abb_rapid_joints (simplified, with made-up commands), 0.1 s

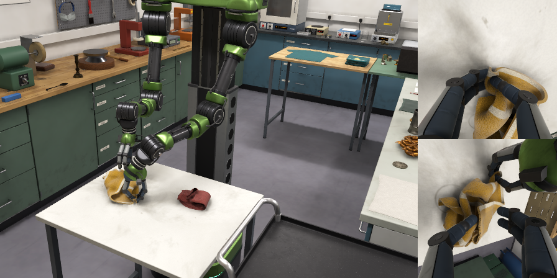R joints -19 12 96 0 -113 -1, 572 -54 228, 53 19 -83, 78 28 56, 35, tips 0 -26 145, 12 25 146, -12 25 147. L joints -13 22 66 25 -56 138, 636 51 142, 0 1 -100, 68 -73 0, 0, tips 0 12 144, 12 -4 146, -12 -4 146. Torso joints 740. Base. Camera 1760 935 1045, -82 -41 -41, -47 88 4
T_ROB_R: MoveAbsJ [-18.6,11.6,95.8,-0.2,-113.0,-1.3], v10, fine, tool0;
T_ROB_R: g_MoveTo 34.7;
T_ROB_R: Set_thumb [0.0,-26.5,145.4];
T_ROB_R: Set_index [11.5,25.3,146.4];
T_ROB_R: Set_middle [-11.5,25.4,146.8];
T_ROB_L: MoveAbsJ [-13.3,22.5,65.7,25.4,-56.0,137.6], v10, fine, tool0;
T_ROB_L: g_MoveTo 0.0;
T_ROB_L: Set_thumb [0.0,12.5,144.4];
T_ROB_L: Set_index [11.5,-4.0,146.2];
T_ROB_L: Set_middle [-11.5,-3.9,145.8];
Set_torso [739.7];
Set_base [0.0,0.0,0.0];

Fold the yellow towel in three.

T_ROB_R: MoveAbsJ [-18.2,14.6,90.7,-0.4,-114.4,-1.8], v300, fine, tool0;
T_ROB_R: g_MoveTo 34.8;
T_ROB_R: Set_thumb [0.0,-26.6,145.3];
T_ROB_R: Set_index [11.5,25.4,146.3];
T_ROB_R: Set_middle [-11.5,25.6,146.7];
T_ROB_L: MoveAbsJ [-13.2,22.6,65.4,25.3,-56.0,137.6], v20, fine, tool0;
T_ROB_L: Set_thumb [0.0,-12.6,130.5];
T_ROB_L: Set_index [11.5,16.9,134.9];
T_ROB_L: Set_middle [-11.5,15.6,135.3];
Set_base [-0.1,0.0,0.0];
